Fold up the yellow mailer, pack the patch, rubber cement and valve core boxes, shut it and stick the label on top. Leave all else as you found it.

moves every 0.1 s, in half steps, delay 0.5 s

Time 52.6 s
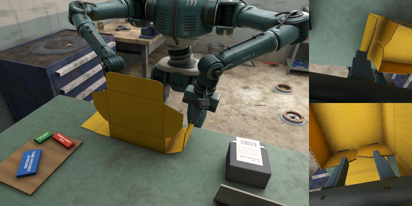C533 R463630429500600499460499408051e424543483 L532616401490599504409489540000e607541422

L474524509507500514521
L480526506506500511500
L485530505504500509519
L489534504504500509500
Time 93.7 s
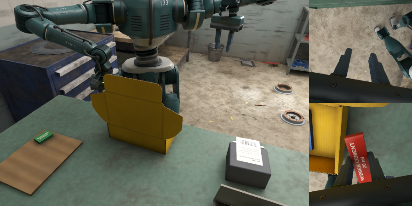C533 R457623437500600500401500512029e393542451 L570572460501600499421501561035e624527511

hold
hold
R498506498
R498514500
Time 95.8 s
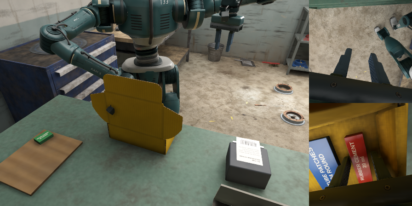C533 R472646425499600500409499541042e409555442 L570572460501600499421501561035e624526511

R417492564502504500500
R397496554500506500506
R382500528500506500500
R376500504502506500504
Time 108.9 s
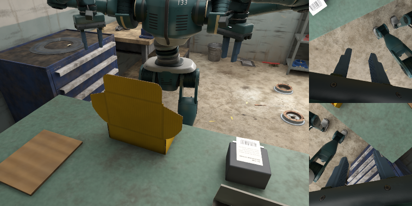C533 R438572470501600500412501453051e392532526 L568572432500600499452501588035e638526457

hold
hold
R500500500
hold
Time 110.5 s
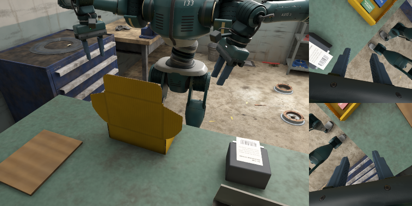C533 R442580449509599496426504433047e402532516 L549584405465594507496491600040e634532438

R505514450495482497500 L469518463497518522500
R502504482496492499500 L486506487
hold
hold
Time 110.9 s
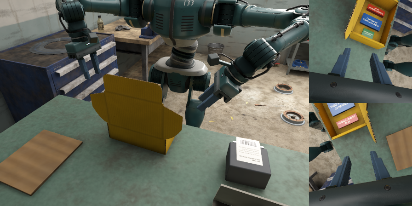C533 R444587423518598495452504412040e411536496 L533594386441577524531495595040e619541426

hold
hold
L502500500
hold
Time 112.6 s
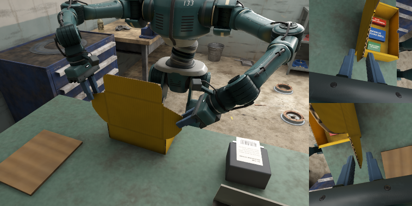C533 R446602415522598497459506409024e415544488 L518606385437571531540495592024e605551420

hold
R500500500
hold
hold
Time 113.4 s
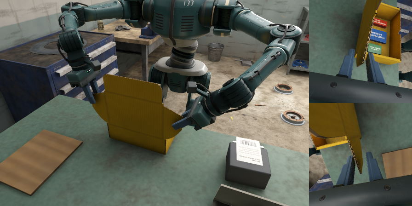C533 R446603415522598497459506409024e415544488 L518607385436570531540495592018e604551420

hold
hold
hold
hold
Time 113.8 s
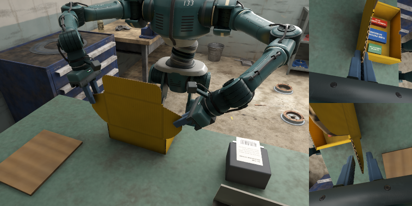C533 R446603415522598497459506409023e415544488 L518607385436570531539495592002e604551420

hold
hold
hold
hold
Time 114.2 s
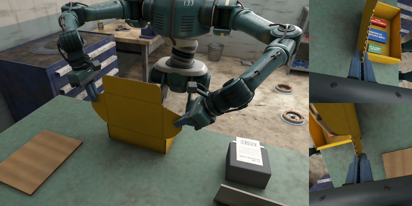C533 R446603415522598497459506409002e415544488 L518607385436570531539495592002e605551420

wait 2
R503500507500520502500 L502500509500480498500e529484508
R508500512502540502500 L503500515499460496500e555472518
R513500517502558502500e486484519 L505500524499442496500e570464525
R517498518502566502500e488478520 L502500527499434494500e556452524
R514500513502554502500 L499500522499448496500e531450517
R510500508502536502500 L497500516501466496500
R507500504502526500500 L496500509501474496500
R509500504502524500500 L496500509500476498500
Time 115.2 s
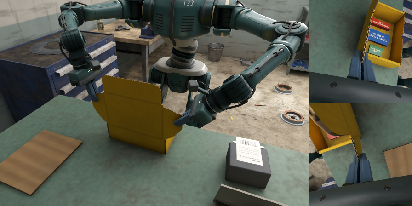C533 R447603417520598493443506418002e413543491 L518607387432571518520495598002e614547423

R509500504500524502500 L496500509500478498500
R509500506502524502500 L494500509501478496500
R509500504502524500500 L496500509501476496500e464440496
R509500504502524500500 L496500511501476496500e474462499
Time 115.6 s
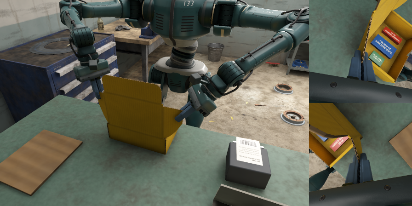C533 R449603419514598488418505443002e412541493 L518606391431572493485496599002e619537426

R510500502500524502500 L494502511503478497500e495504497
R510500502500524502500 L492502509500476498500
R510500500500522502500 L492502509500476498500
R510500500500522500500 L492500507500476498500e506540493
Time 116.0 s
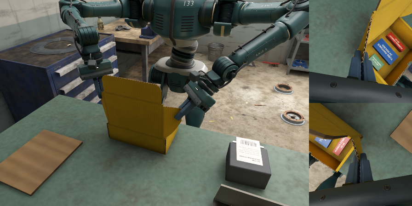C533 R451603420511598486409504459002e412540493 L518606393434573481468497595002e614526426

R510500500500524500500 L492500507500476498500e497536493
R514500503498528502500 L492502509500472498500e494532491
R523502509491544504500 L490508520492456500500e471552482
R530506513482562506500 L486510528485438505500e439562471
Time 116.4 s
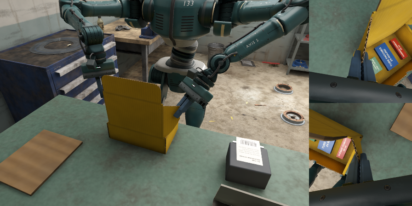C533 R453603421507599485403503476002e413539492 L517606395439573469452497588002e615531426

R532508511480564506500e503494495 L484508529484434509500e413558467
R527506508483558504500e516492483 L483508523488442510500e407546476
R521510508479540504500e511494488 L490512518483460511500e426544484
R519512514474524507500 L496514520479474512500e448548493
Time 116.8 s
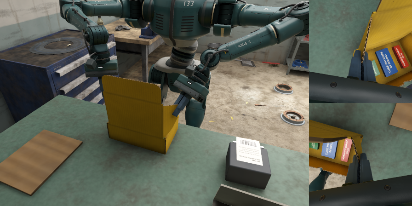C533 R455603422503599484400502497002e414537491 L516606397447573456435498576002e613540423

R516516522469512510500 L504518521473488513500e465544499
R513522523466504513500 L506522520468496514500
R511526525466500515500 L508526520466500513500
R511526523466498515500 L506526520466500513500
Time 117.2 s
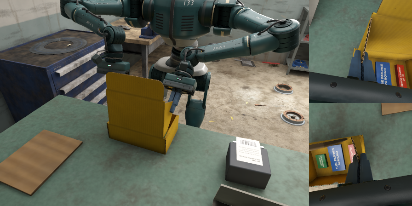C533 R461604424488595473408500540002e416536489 L513607402469562428408500540002e596551418

R510526521468498514500 L506526518467502511500
R508526518470498514500 L507526516469506510500e498560518
R507526516473496513500 L508524512470508508500e510560521
R508524512477496513500 L508522510472506506500e512554521
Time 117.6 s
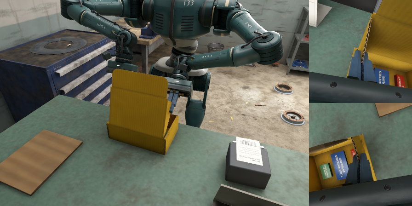C533 R464608428477585453412502547002e415539489 L514611407469542415406497533002e590561419

R505514507486498507500 L503514507483504503500e507532514
hold
hold
R500502498
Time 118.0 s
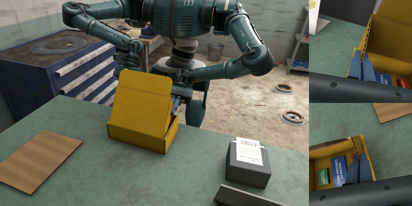C533 R465613432469569435411503546002e417547486 L515616410464518408407497536002e589573422

R500502498500498500516
hold
L500502500
L500502500
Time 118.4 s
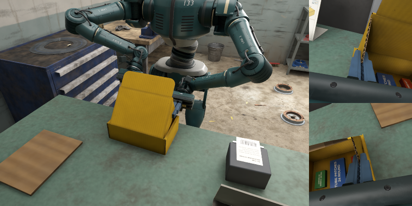C533 R466616434466561428411504545002e418550485 L516618411462508408408498538002e590577424

R501496504502500502500
R509476526503498505500e498484498
R512456550507492506505e493468505
R488448548522488503500e469438538
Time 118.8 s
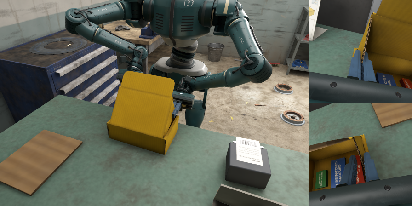C533 R466616434467561428410504544018e418550485 L516618411462508408408499538002e590577424

R458448534538484502515
R446448515551474503500
R447446501557462502511
R460440485555452501500
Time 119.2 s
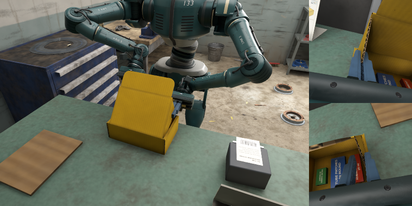C533 R467611439468562429409500542019e418547485 L516618411461508408408499539002e590577424

R478436477550442505511
R494436472548434506500
R504440470545428508513
R522444466543426507500
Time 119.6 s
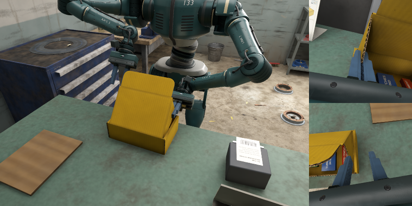C533 R458600444479583448403489522042e408529503 L516618411461508408408499539002e590577424

R543450460540424506511
R572466458529432506500
R601488458518444504509e576492410
R617500457510452500500e586498412
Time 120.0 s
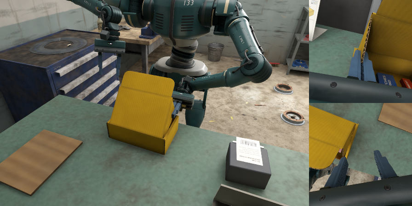C533 R456587438494596474405487471062e410519506 L516618411461508408408499539002e590577424

R622504456508454500506e591506419
R613504461506460499500e586512430
R597504467504466499500e577512445
R564504479502478498500
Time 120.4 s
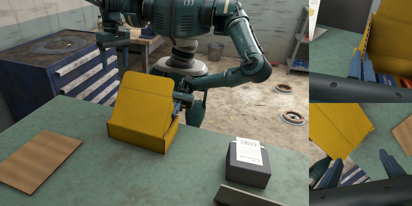C533 R470579429499600494431495428082e423516488 L516618411461508408408499539002e590577424

R527504489
R503500497
hold
hold
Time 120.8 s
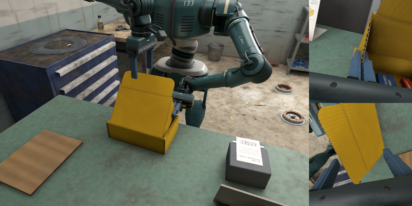C533 R494579421500600500456500410088e441518473 L516618411461508408408499539002e590577424

R500500500
R500506500
R496530501
R494556501
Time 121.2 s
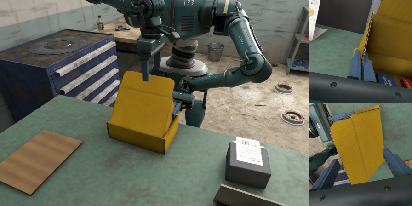C533 R497579419501600500459500409088e444519471 L516618411461508408408499539002e590577424

R496566501
R500562502e499522494
R500558500
R502548500496502501492
R503542505
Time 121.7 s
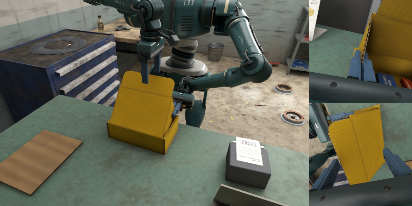C533 R496586419501600500459500409088e443522470 L516618411461508408408499539002e590577424

R502538502496500501488
R498536498491500504500
R497534493486500507491
R496532491482500508500
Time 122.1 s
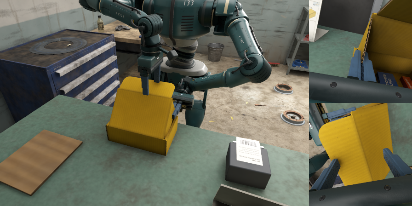C533 R497596421501600502459502409088e443526469 L516618410463507407407500537002e590577424

R494528489480500508487
R494522489478500508500
R493516486480500508490
R493518486
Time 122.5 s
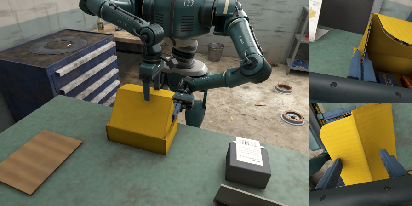C533 R498603422499600497459497409068e443529468 L516618410463507407407500537002e590577424

R492522488500502502491
R492518490500502502494e507504495
R495514495498500502500
R497510497498500502500
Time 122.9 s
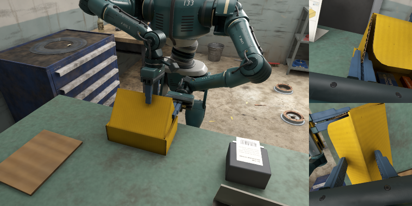C533 R497607419494598483460482410051e443528469 L516618410463507407407500537002e590577424

hold
hold
hold
hold
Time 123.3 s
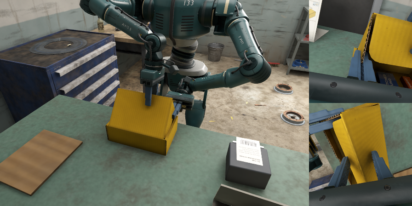C533 R496609418492598481460479411044e444528468 L516619411463507407407500537002e590577424

L499500504503502503514
hold
Le514506503
hold
L500500508
L510494541500496500500e514536521
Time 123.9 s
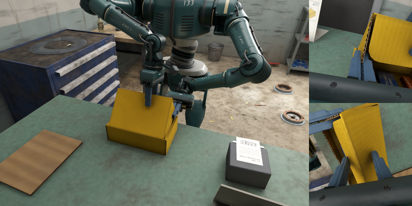C533 R496609418492598480460479411045e444528468 L516619411463507407407500537003e590577424

L522492568500492500500e526564540
L535490558e536554540
L547492528500496500500e555528530
L570492497e593504532
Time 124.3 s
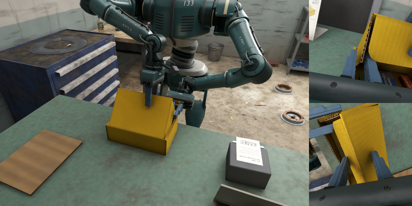C533 R496609418492598480460479411045e444528468 L516619411462508408407499538016e591578424

R497508497498500502500 L593494477497500493500e626482541
R496516499487494505500 L599506468489506465500e622456534
R497524503478490510500 L593518465483510435505
R498526508475492511500 L592522460480512420500
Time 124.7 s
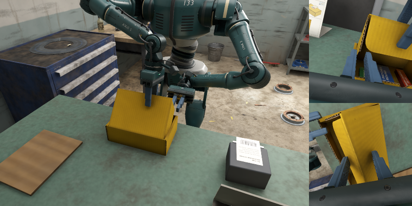C533 R496609418492598480460479411045e444528468 L523617422466508406406499534016e599588432

R502526511473498511500 L597524459481514414500
R504528511473500511500 L601526458479514414500
R504528511474500509500 L601526460479514414509
R504526509476500507500e525510489 L602526460480512412500e561446552
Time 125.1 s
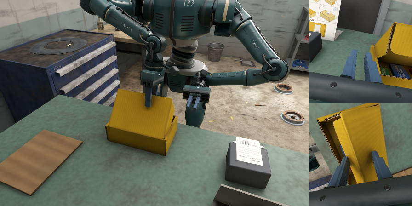C533 R496611418490596474464472411045e445527468 L541617417466510407408517536016e623580438

R503524507478500508500 L601524460479512414500e554456554
R503524507478500508500 L594524463480512420500
R504522511485500505505 L578520468486510434500
R511512527506498499500 L547510481492506461500
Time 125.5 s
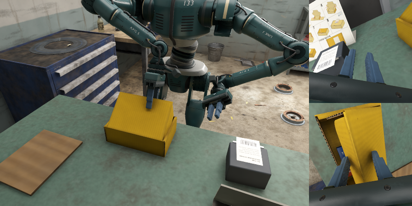C533 R496616420483588456468453418045e448528466 L561622409465517408440572536025e639565445

R514502540531500490517 L516502493497502487500
R511500535548500484500
R509502524555500481506
R508508518547500481500
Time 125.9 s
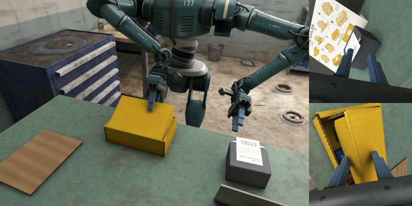C533 R497621421478578442471438427045e453532464 L582627401470524408496596526030e648557455

R507516514532500486500
R504524511516500493500
R503528507e505514495
R501530504
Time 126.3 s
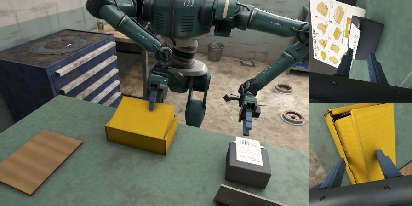C533 R499622428485591462468459415066e448530466 L585628399471524407507597523030e649556456

R502528502
R502524500
R500510500502500498500
R495472497507500497500
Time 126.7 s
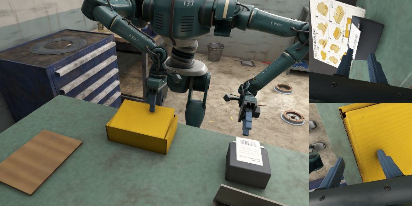C533 R500625431493598480465479409066e446534466 L585628399471525407507597524030e649556455

R481438492509500498483
R453434480511500496500
R427448468515500495470
R412458461516500493500 L500500500
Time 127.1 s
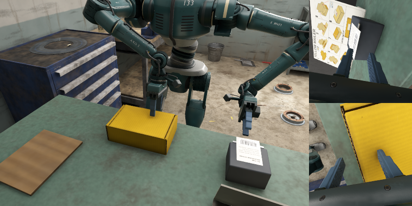C533 R501630431493598480465479409066e447536465 L585628399471525407507597524030e649556455

R412462461515500495475e457494528
R417466466515500497500e469496522
R431470471513500497500e478500516
R459484483
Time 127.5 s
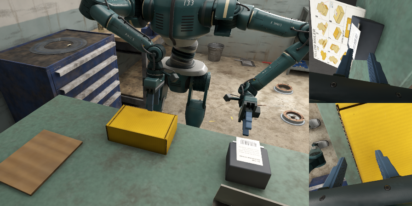C533 R494619429495599487464486408049e438531470 L585628399471524407507597523030e649556455

L500500500
hold
hold
L491500474
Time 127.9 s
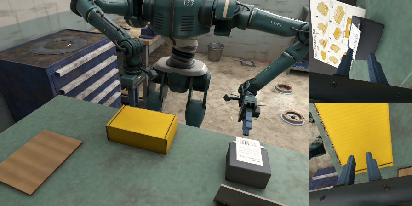C533 R476611421500600498464498407020e431531475 L585628399471524407507597524030e649556455

L482502449500500498496
L481500445
L487500456500500500480
L491498476
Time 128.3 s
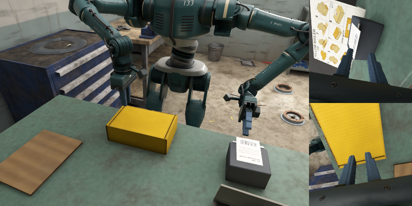C533 R473610420500600500464500407020e430531476 L585628399471525407507597524030e649556455

L498498491500500500482
L500496500
hold
L502506502
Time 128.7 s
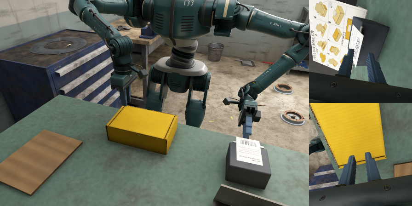C533 R473610420500600500464500407020e430531476 L582628390471525407508597524022e646558452

hold
hold
L502498509
L505488515
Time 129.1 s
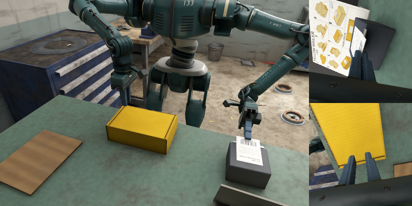C533 R473610420500600500464500407020e430531476 L581626388471523407507597522000e646558452

L507476524
L507466524
L507458524
L502448527
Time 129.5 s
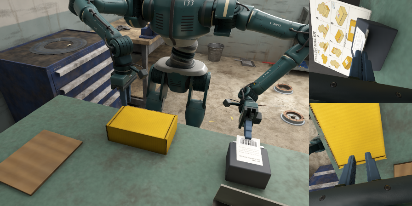C533 R473610420500600500464500407020e430531476 L581626388471523407507597522000e646558452

L477444532
L444446533498500502500
L409456534496502501500
L386470537494502501500e444550417
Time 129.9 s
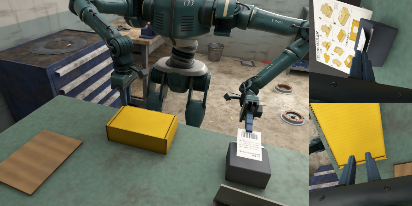C533 R473610420500600500464500407020e430531476 L583620393471525407507597524000e650553458

L377484541493502503500e418566397
L373492540493502503500
L375498541496502501500
L375498541496502501500e367582431
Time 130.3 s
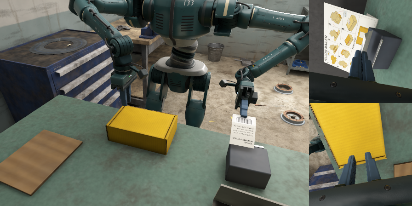C533 R473610420500600500464500407020e430531476 L573609400471523407507597522000e650553457

L375498541493502503500e358576447
L375498541493502503500e356570465
L372500542493502503500e368580496
L372502542495502503500e383594530
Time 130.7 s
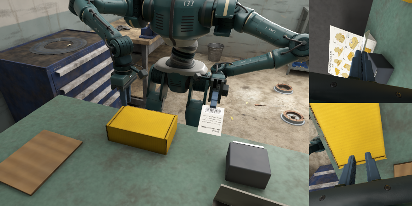C533 R473610420500600500464500407020e430531476 L546606409469519407506598518000e629569437

L374510543495502503500e402600559
L379518540496504501500e406586566
L394526535496504501500
L416528529496502501500
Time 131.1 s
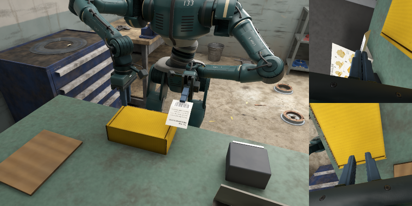C533 R473610420500600500464500407020e430531476 L519606418468514406505599514000e600585430

L452518516496502501500
L482508506
L498502500
hold
